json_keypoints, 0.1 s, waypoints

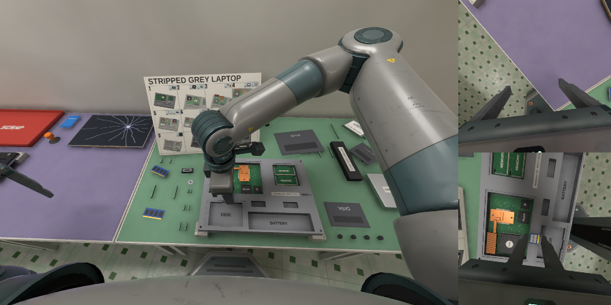R 347 7 77, -2 -12 -99, -100 1 2, 36. L 253 551 125, 0 0 -100, 87 -50 0, 128. Base. Camera 129 5 558, 62 2 -78, 3 -100 0
{"right": {"points": [349.1, 21.8, 196.4, 374.6, 6.8, 76.8, 319.0, 7.5, 77.8]}, "left": {"points": [252.5, 551.1, 244.6, 316.7, 513.7, 124.8, 188.6, 587.9, 124.4]}, "base": [0.0, 0.0, 0.000]}

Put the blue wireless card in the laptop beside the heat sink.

{"right": {"points": [349.1, 21.6, 200.6, 374.6, 6.8, 81.0, 319.0, 7.4, 82.0]}, "left": {"points": [252.6, 550.9, 244.8, 316.8, 513.6, 124.9, 188.7, 587.8, 124.6]}, "base": [-0.1, -0.1, 0.000]}
